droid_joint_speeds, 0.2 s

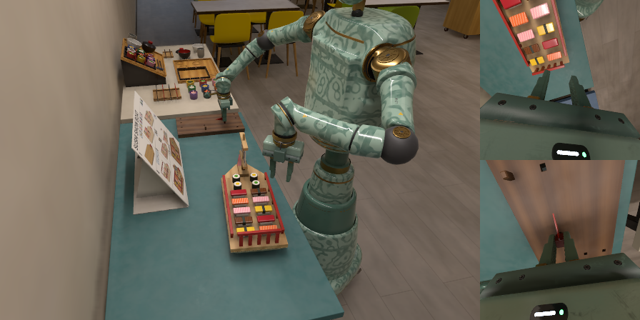R joints 49 63 -91 61 -103 54 -12, 362 -547 814, -1 -1 -100, -7 -100 1, 15. L joints 61 62 -65 117 113 -114 -39, 389 300 1058, 0 1 -100, -79 61 1, 39. Torso joints 458. Base. Camera 754 1094 1713, -23 -79 -57, -96 27 1

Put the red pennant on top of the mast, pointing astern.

[0.25, 0.34, -0.05, 0.60, -0.31, 0.23, 0.18, 0.92, 0.00, 0.00, 0.00, 0.00, 0.00, 0.00, 0.00, 0.65, 0.000, 0.000, 0.000, 0.00]
